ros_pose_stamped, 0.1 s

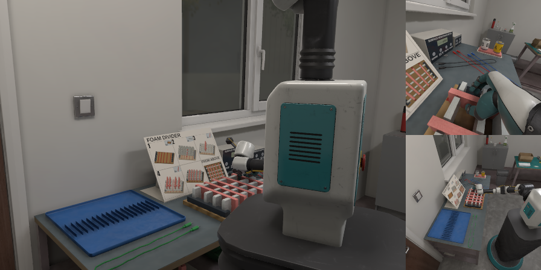R 390 -719 85, 41 -23 -88, -35 -93 8, 30, tips 14 24 124, 22 70 125, 5 70 125, -10 40 67, -21 39 59. Base. Camera -109 682 568, 44 -88 -19, -89 -45 1
pose: {position: {x: 0.3899, y: -0.7187, z: 0.0845}, orientation: {x: 0.957, y: -0.164, z: 0.227, w: 0.081}}
gripper: {position: 0.0303}
thumb: {thumb_x: 0.0145, thumb_y: 0.0244, thumb_z: 0.1243}
index: {index_x: 0.0222, index_y: 0.0695, index_z: 0.1251}
middle: {middle_x: 0.0053, middle_y: 0.0699, middle_z: 0.1250}
ring: {ring_x: -0.0099, ring_y: 0.0401, ring_z: 0.0666}
little: {little_x: -0.0210, little_y: 0.0386, little_z: 0.0593}
base: {forward: 0.0000, left: 0.0000, turn_left: 0.000}

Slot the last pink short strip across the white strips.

pose: {position: {x: 0.3899, y: -0.6977, z: 0.1241}, orientation: {x: 0.957, y: -0.165, z: 0.226, w: 0.081}}
gripper: {position: 0.0447}
thumb: {thumb_x: 0.0151, thumb_y: 0.0170, thumb_z: 0.1242}
index: {index_x: 0.0238, index_y: 0.0771, index_z: 0.1250}
middle: {middle_x: 0.0064, middle_y: 0.0764, middle_z: 0.1250}
ring: {ring_x: -0.0100, ring_y: 0.0402, ring_z: 0.0669}
little: {little_x: -0.0207, little_y: 0.0386, little_z: 0.0593}
base: {forward: -0.0001, left: -0.0001, turn_left: 0.000}
